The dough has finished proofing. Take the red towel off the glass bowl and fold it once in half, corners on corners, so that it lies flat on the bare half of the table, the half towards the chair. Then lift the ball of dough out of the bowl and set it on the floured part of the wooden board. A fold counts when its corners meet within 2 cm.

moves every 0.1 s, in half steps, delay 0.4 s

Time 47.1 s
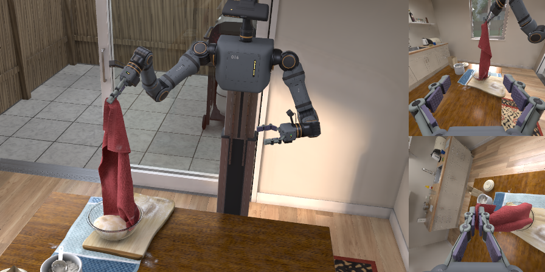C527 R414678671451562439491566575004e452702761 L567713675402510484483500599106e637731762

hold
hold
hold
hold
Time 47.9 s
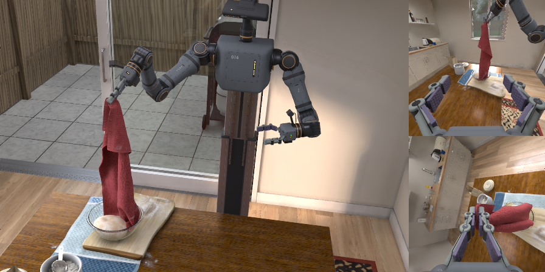C527 R414678671451562439491566575004e452702761 L567713675402510484483500599106e637731762

hold
hold
hold
hold
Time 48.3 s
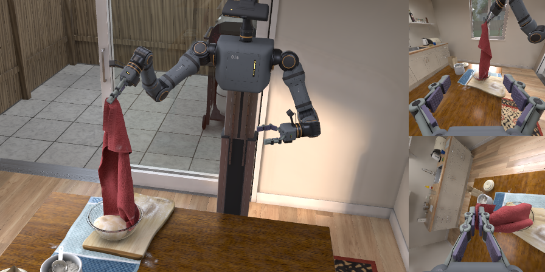C527 R414678671451562439491566575004e452702761 L567713675402510484483500599106e637731762

R501490504498500501500
R501478504497498499500
R502454506492496496500
R502434506490494495500
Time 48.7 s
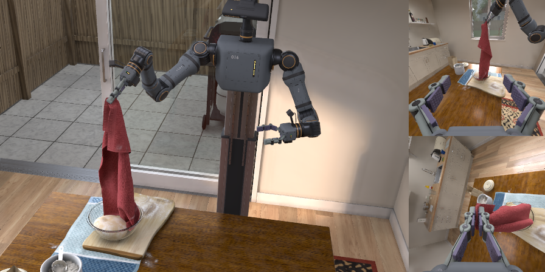C527 R414678671451562439491566575004e452702761 L567713675402510484483500599106e637731762

R503412508486494492500
R503398508484492491500
R503388508483490487500
R505386507482488485500
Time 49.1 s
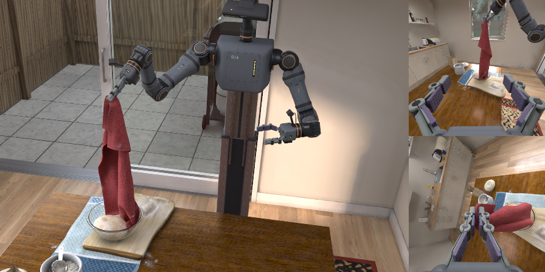C527 R414675671452562438491567574004e451701761 L567713675402510484483500599106e637731762

R507386506484488485500
R511386507484486485500
R525392506486480484500
R544400503486476486500
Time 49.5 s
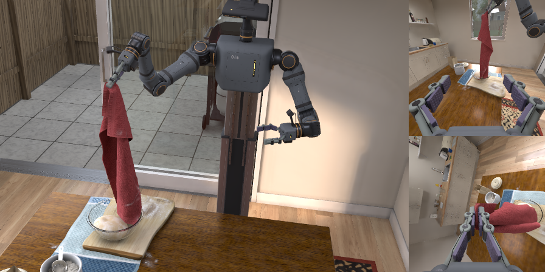C527 R414660671458559431492573568004e449693758 L567713675402510484483500599106e637731762

R566416501489468487500
R585432501491464493500 L503500503
R601454497493458498500
R609476496494456502500
